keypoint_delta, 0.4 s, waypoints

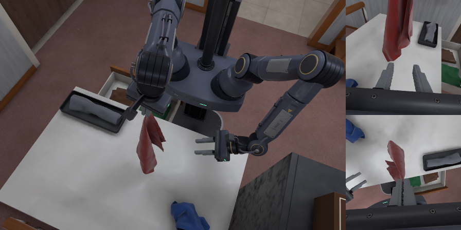R -50 649 354, -12 99 7, -89 -14 44, 2. L 142 908 345, -88 46 11, 12 -1 99, 36. Base. Camera 1940, 4 88 47, 100 -5 0

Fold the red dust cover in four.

R499499499497499500503500490 L483508502498498496499498505 B500500500
